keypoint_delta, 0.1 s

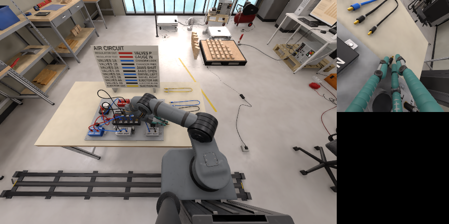R -27 820 425, 76 65 -1, 65 -76 -1, 24. Base. Head 0 57. Camera 841, 0 84 54, 100 0 0

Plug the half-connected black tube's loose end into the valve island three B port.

R498508500505497499504496498
